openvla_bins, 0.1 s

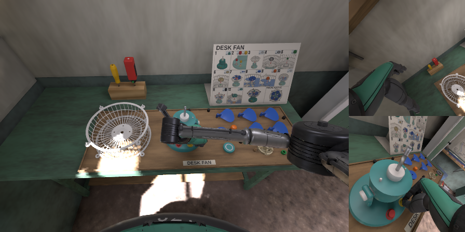R 66 101 616, -5 56 83, 89 -35 29, 0, tips 15 41 124, 17 50 125, 6 44 70, -10 40 62, -21 39 56. L -391 -324 193, 0 64 77, 0 77 -64, 96, tips 15 12 123, 21 -106 124, 4 -106 125, -13 -107 122, -28 -104 102. Base. Head 0 49. Camera 1426, 0 -64 -77

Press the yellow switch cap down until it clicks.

128 128 128 128 128 128 0 128 128 128 128 128 128 128 128 127 128 128 128 128 128 128 128 128 128 128 128 128 255 128 128 128 128 128 128 128 128 128 128 128 128 128 128 128 128 128 128 128 128
